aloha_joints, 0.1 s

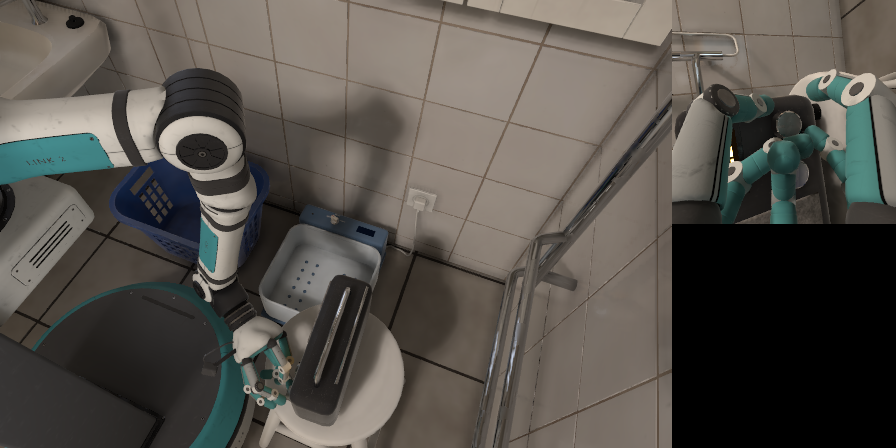R joints 58 82 114 57 -77 -115, 93 -443 511, -46 -81 -36, 79 -18 -59, 37, tips 0 -28 146, 43 -14 147, 17 23 147, 13 -18 90, 14 5 117. Torso joints 527. Camera -61 -602 1376, 51 21 -83, 38 -93 0
[1.017, 1.436, 1.984, 0.995, -1.341, -2.008, 0.23, 0.000, -0.028, 0.146, 0.043, -0.014, 0.147, 0.017, 0.023, 0.147, 0.013, -0.018, 0.090, 0.014, 0.005, 0.117, 0.527]

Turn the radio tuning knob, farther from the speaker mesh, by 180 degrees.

[1.016, 1.436, 1.984, 0.995, -1.342, -2.007, 0.21, 0.000, -0.022, 0.146, 0.042, -0.014, 0.146, 0.014, 0.020, 0.147, 0.012, -0.017, 0.094, 0.017, 0.006, 0.113, 0.527]
